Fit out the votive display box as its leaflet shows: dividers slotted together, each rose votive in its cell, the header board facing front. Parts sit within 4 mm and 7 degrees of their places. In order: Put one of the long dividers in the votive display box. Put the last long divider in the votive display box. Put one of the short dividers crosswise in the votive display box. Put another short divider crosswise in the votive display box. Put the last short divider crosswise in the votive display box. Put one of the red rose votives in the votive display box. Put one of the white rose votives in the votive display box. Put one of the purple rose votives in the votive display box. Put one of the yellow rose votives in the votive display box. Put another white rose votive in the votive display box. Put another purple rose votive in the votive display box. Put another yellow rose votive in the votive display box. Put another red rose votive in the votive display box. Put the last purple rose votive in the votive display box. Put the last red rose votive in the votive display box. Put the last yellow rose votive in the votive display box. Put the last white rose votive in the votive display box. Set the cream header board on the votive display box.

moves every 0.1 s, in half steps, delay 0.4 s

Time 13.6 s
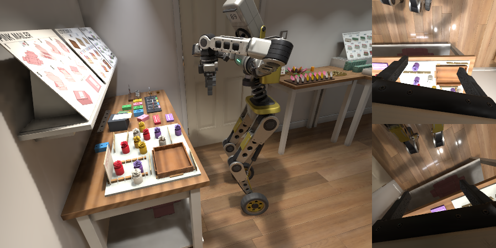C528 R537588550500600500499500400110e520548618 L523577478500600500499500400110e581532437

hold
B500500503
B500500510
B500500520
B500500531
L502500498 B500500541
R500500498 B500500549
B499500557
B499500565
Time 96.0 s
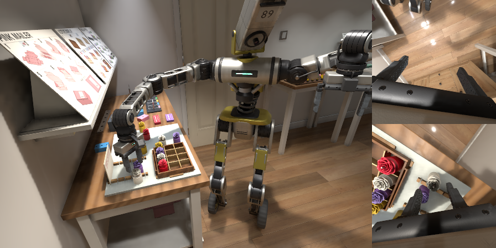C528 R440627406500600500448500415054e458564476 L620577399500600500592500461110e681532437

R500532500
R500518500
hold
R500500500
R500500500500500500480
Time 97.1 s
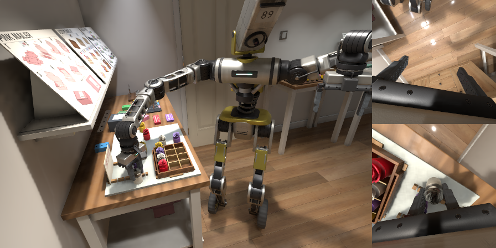C528 R440639406500600500448500415036e459570474 L620577399500600500592500461110e681532437

R500458500
R502440500
R508436503500498500500
R527438511500494500500
R550450518500490500500
R573464527500486500500
R585474531500484498500e480482534
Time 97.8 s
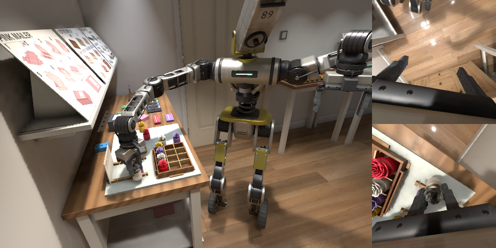C528 R440632406500600500448500415036e458566475 L620577399500600500592500461110e681532437

R590480534500482498500e487482527
R593482532500482500500
R593486532502482500500
R587492531502484498500
R562524522500488498500
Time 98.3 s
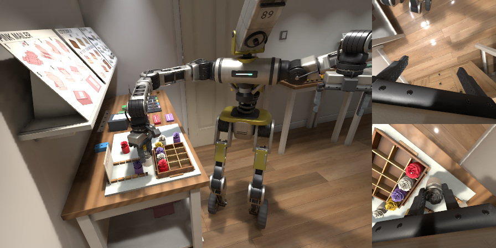C528 R455620411500600500457499410036e453560484 L620577399500600500592500461110e681532437

R533554512500494498500
R513560506
R504548501500498500500
R502526500
hold
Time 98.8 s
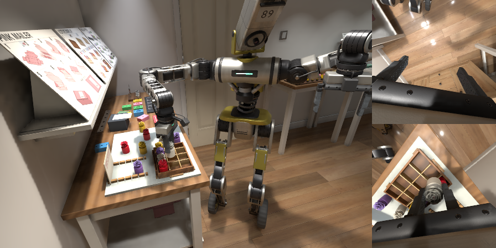C528 R477619419499600500470499404036e452559487 L620577399500600500592500461110e681532437

R500500500
hold
R500502500
R500516500
R500532500
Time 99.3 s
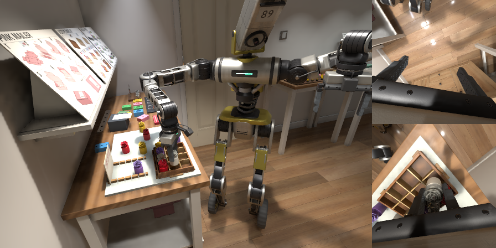C528 R479629420500600500472500404036e452564486 L620577399500600500592500461110e681532437

R500540500e502510496
R498536500
R498524500
R500516500
hold
R500502500
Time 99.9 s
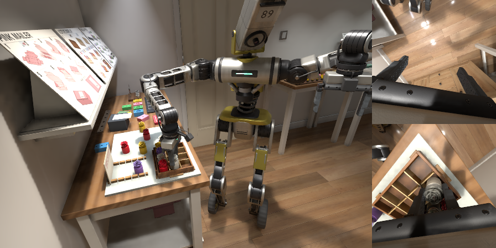C528 R479635420500600500472500404036e452566486 L620577399500600500592500461110e681532437

hold
hold
R500500500502500500511
hold
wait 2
R500488500
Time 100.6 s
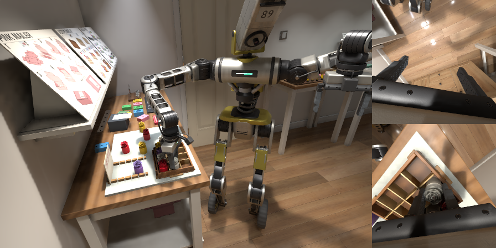C528 R479638420500600500472500404036e453567485 L620577399500600500592500461110e681532437

R500466500
R496442499498502500500
R486428500500504500500
R462440501500508500507
R427470501500514500500
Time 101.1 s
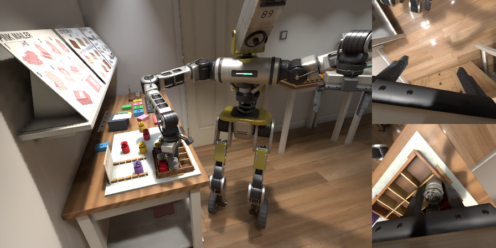C528 R479637420500600501472501404047e453567485 L620577399500600500592500461110e681532437

R403496500500518500500e489490523
R395510501500518500500
R395510499500518500500
R397512499500520500500
R411512501500518500500
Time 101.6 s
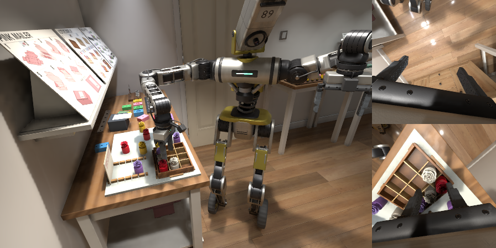C528 R470623420500600500466500406054e451562489 L620577399500600500592500461110e681532437

R433510502500512502500
R460506501500506502500
hold
hold
hold
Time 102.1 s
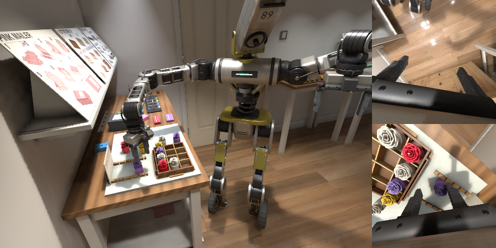C528 R444626420501600500450500413054e450563491 L620577399500600500592500461110e681532437

hold
R500514498
R501532496
R500544498
R500544500
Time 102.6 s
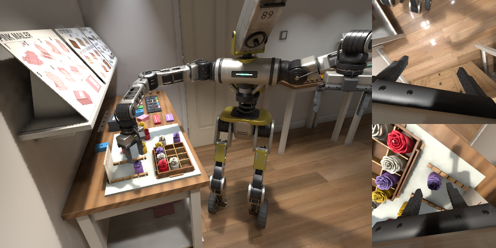C528 R439627420500600500448500414054e450563491 L620577399500600500592500461110e681532437

R500538500
R500532500
R500518500e502500496
R500506500
hold
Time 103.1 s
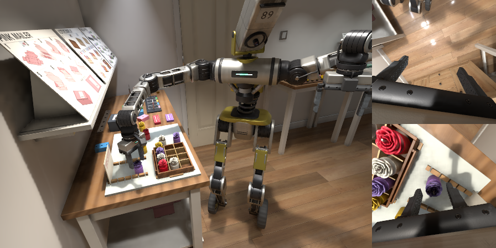C528 R439635420500600500448500414054e451566490 L620577399500600500592500461110e681532437

R502502500500502500480
hold
R500500500500500500500
hold
hold
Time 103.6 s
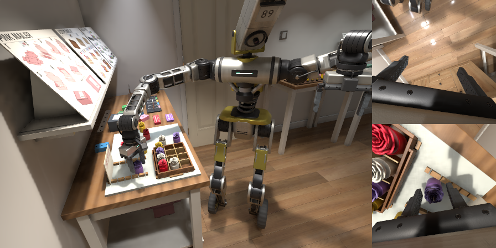C528 R439639420500600500448500414054e451567489 L620577399500600500592500461110e681532437

hold
R500478500
R500456500
R500438500
R500432502
R502428500
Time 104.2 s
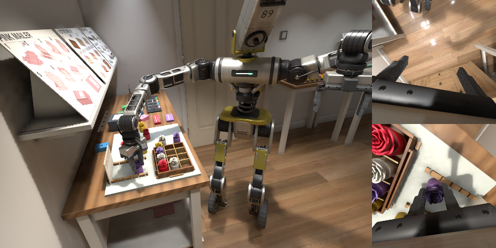C528 R439639420500600500448500415036e451567489 L620577399500600500592500461110e681532437

R508428501
R521436507
R539446513
R562466522e492478527
R583486527
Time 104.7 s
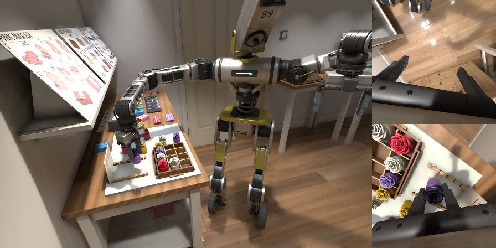C528 R439622420500600500448500415036e450562491 L620577399500600500592500461110e681532437

R595502532
R597510532
R595516530
R587524527
R562544520
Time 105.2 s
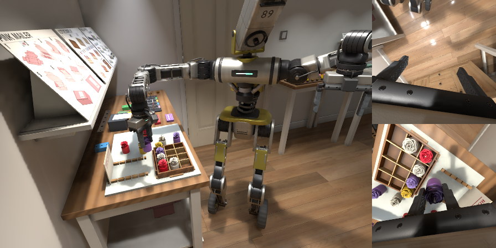C528 R454612425499600500448499415036e448557496 L620577399500600500592500461110e681532437

R533564510
R512564503
R502548500
R500526500
hold
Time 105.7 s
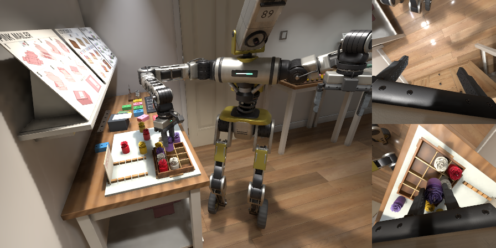C528 R475620431499600500448500415036e448559498 L620577399500600500592500461110e681532437

hold
hold
R500516500e500498498
R502534500
R502540498
R500536500
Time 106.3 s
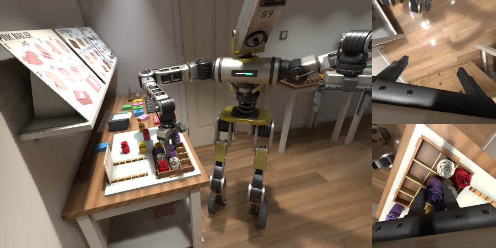C528 R476629432500600500448500415036e448563497 L620577399500600500592500461110e681532437

R500526500
R500516500
R500508500
hold
hold
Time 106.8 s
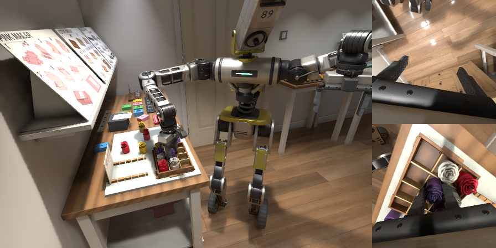C528 R476636431500600500448500415036e448565496 L620577399500600500592500461110e681532437

R500502500500500500511
hold
hold
hold
R500488500
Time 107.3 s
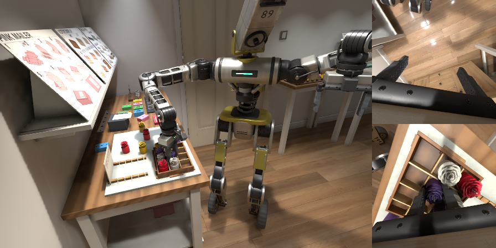C528 R476638431500600500448500415036e449566496 L620577399500600500592500461110e681532437

R500468500
R498444504
R491428507
R471438519500500500507
R445464535
R425490551
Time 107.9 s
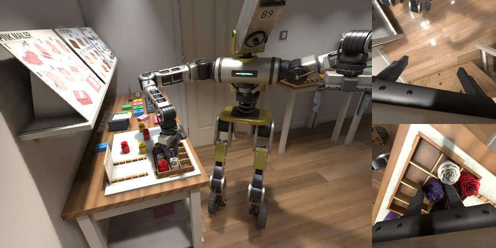C528 R476635431500600500448500415047e448565496 L620577399500600500592500461110e681532437

R416504556e491496573
R414510556e495496570
R416510556e500500566
R416510556e501500559
R419510554
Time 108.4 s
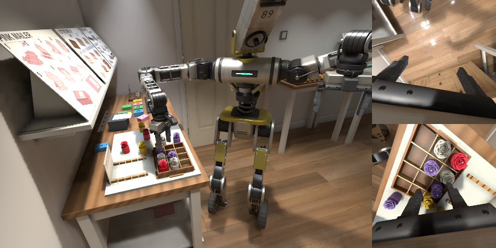C528 R466623439500600500448499415054e446561508 L620577399500600500592500461110e681532437

R432508546
R449506536
R469504520
R487502508
hold
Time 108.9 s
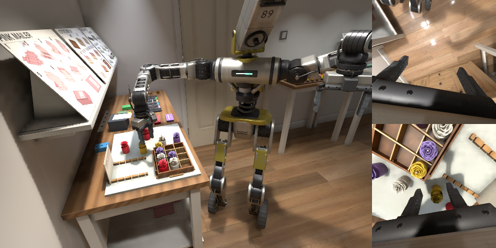C528 R443626453500600500448500415054e446561525 L620577399500600500592500461110e681532437

R500500500
hold
R500508500
R500524498
R500538498
R500544500
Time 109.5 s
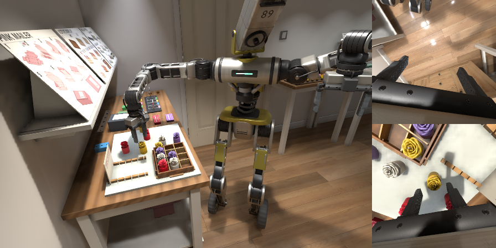C528 R436627459500600500448500415054e446561529 L620577399500600500592500461110e681532437

R500542502
R500536500
R500524498
R500512500
hold
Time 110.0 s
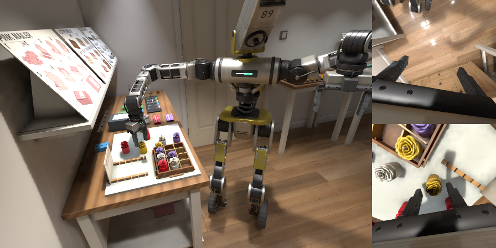C528 R436634458500600500448500415054e446562528 L620577399500600500592500461110e681532437

hold
R500500500500500500480
hold
hold
hold
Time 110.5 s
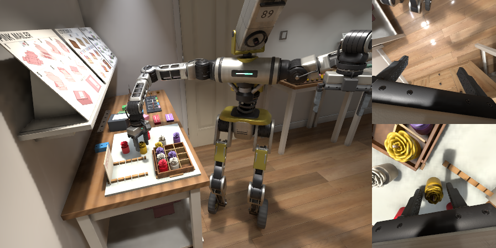C528 R436639458500600500448500415054e446563527 L620577399500600500592500461110e681532437

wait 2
R502476500
R504452499
R513436494
R526432489
R547434480
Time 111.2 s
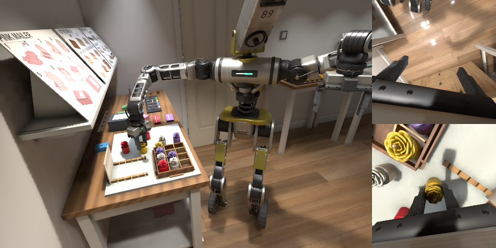C528 R436639458500600500448500415036e446563527 L620577399500600500592500461110e681532437

R568440472
R585452466e496486465 Le500500500
R596464462e496486453
R598478460e497490443
R596494462e500496437
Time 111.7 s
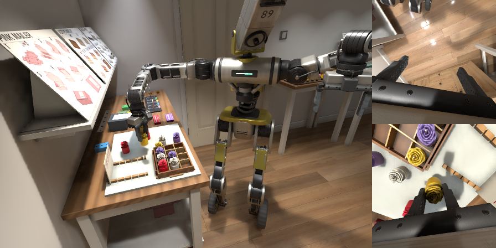C528 R442624456500600499448499415036e446561528 L620577399500600500592500461110e681532437

R576526469
R551558480500500498500
R525566491
R508554497
R500528500
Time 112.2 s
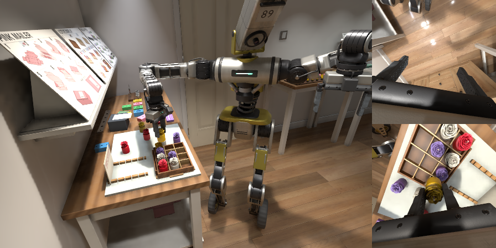C528 R466616446499600500448499415036e445558515 L620577399500600500592500461110e681532437

hold
R500500500
hold
R500502500
R498518502
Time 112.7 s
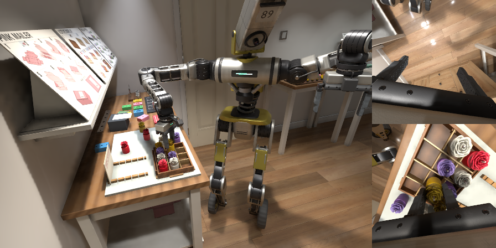C528 R473628443500600500448500415036e446562509 L620577399500600500592500461110e681532437

R498534502
R500540500
R500534498
R500524500
R500516500
hold
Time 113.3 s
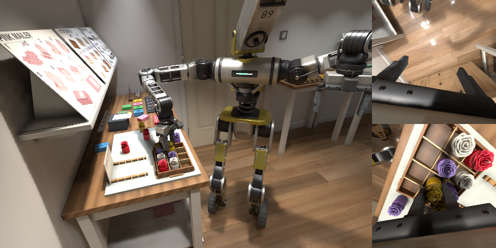C528 R473632444500600500448500415036e446564509 L620577399500600500592500461110e681532437

hold
R500502500500500500511
hold
R500496500
R500476500
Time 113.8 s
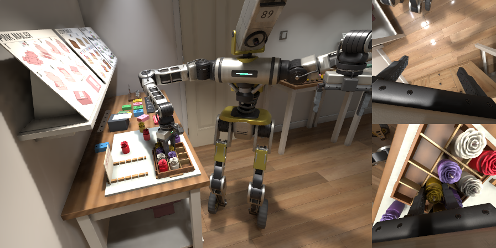C528 R473638444500600500448500415036e446566508 L620577399500600500592500461110e681532437

R498454502
R495436505e496474516
R488430517500500500507e496470528
R466450542
R448478564
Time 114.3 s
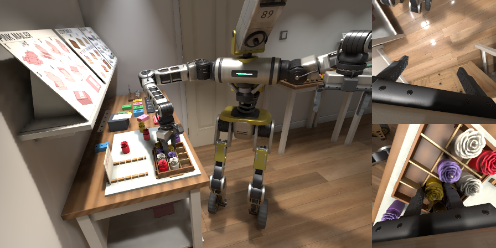C528 R473636444500600500448500415047e446565509 L620577399500600500592500461110e681532437

R438500579
R435506582
R435508582
R435508580
R435508580
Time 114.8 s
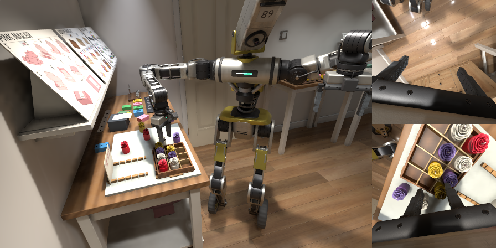C528 R466623452500600500448500415047e445560521 L620577399500600500592500461110e681532437

R435508580
R438508579
R442508573
R454506559e521502539
R466504542e515504526
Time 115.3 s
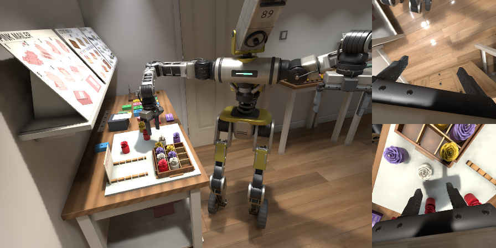C528 R449625473500600499448500415054e451560545 L620577399500600500592500461110e681532437

R483502522e506502513
Re500500502
hold
hold
R498516500
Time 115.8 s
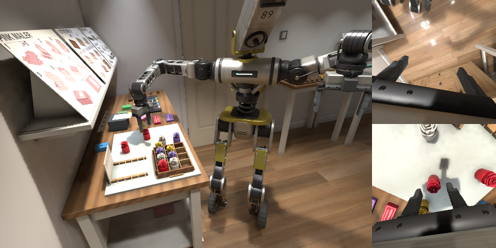C528 R436627491500600500448500415054e458560558 L620577399500600500592500461110e681532437

R498534500
R500544500
R500544500
R500540500
R500532500
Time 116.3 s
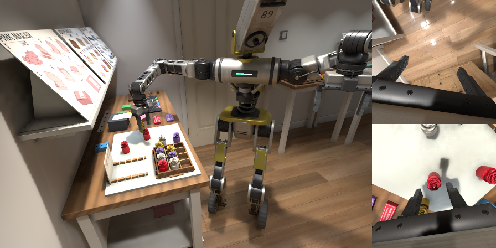C528 R435628491500600500448500415054e458560559 L620577399500600500592500461110e681532437

R500518498
hold
hold
R500500500500500500480
hold
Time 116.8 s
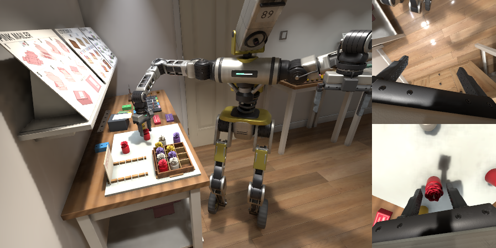C528 R435638491500600500448500415054e457560556 L620577399500600500592500461110e681532437

hold
hold
hold
hold
R502480498
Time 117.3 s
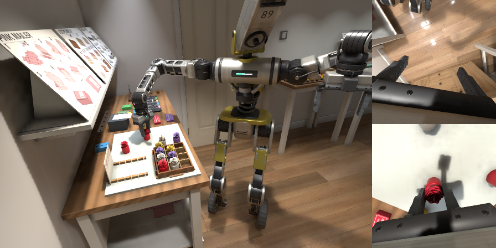C528 R435639491500600500448500415036e456560556 L620577399500600500592500461110e681532437

R507460495
R521446480
R535444466
R549450448
R560460437
R565464434
R565464434
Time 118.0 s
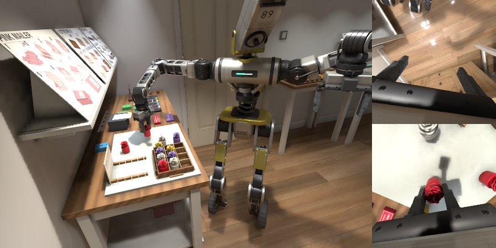C528 R438631489500600500448500415036e457559557 L620577399500600500592500461110e681532437

R567464432
R567466432
R567478432e478494419
R563496435e482492417 Le502494500
R546530451e488500432
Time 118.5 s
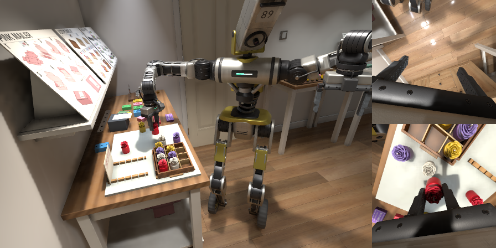C528 R454620472500600500448500415036e451560546 L620577399500600500592500461110e681532437

R528556469e494510455
R514558488
R504546497
R500526500
hold
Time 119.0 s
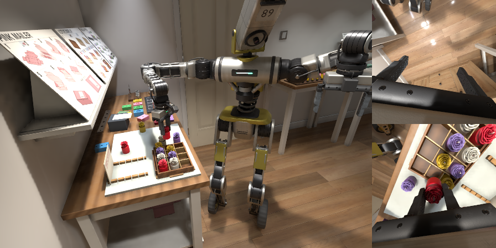C528 R469620456500600500448500415036e446560525 L620577399500600500592500461110e681531437

hold
hold
R500516500
R498534500
R498540500
R500536500
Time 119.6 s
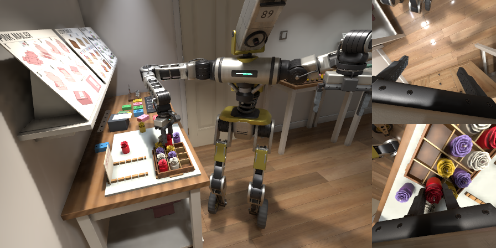C528 R470629455500600500448500415036e446562522 L620577399500600500592500461110e681532437

R502526500
R500516500
hold
hold
hold
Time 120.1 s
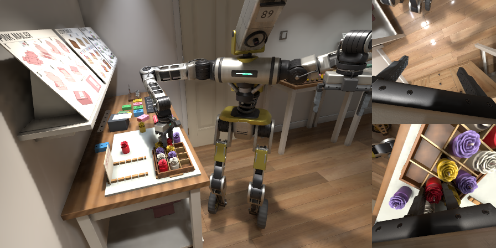C528 R470636455500600500448500415036e446564521 L620577399500600500592500461110e681532437

R500500500500498500511
hold
hold
hold
R500488500
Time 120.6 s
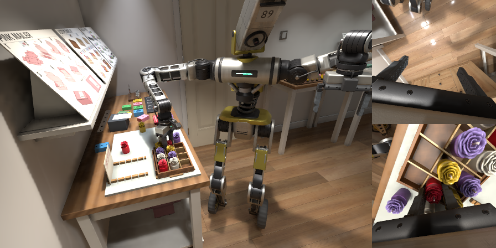C528 R470638455500600500448500415036e446564521 L620577399500600500592500461110e681532437

R500464500
R501442504
R504428513500496498500
R512442530497490492507
R519476553494482483500
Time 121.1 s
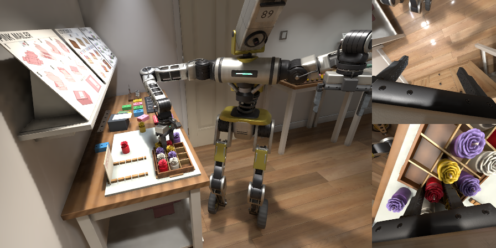C528 R470636455500600500448500414047e446564521 L620577399500600500592500461110e681532437

R525504570493476477500
R527516572491474477500
R522516561490478481500
R516512546492484485500
R510508530495490489500
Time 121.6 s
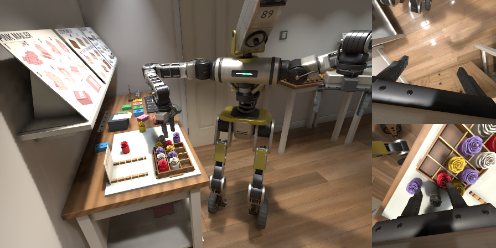C528 R473624464508600497457501410054e447561531 L620577399500600500592500461110e681532437

R504504513
hold
R500500500
hold
R502508500
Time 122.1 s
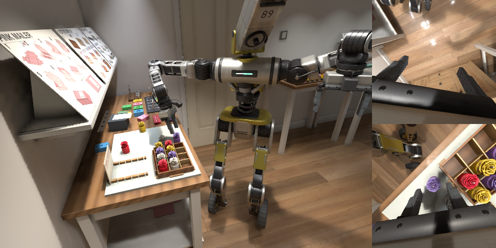C528 R478627476523597493471500404054e453560550 L620577399500600500592500461110e681532437

R506522499
R508534497
R508540497
R508538497
R508532499500498500500
R506522499
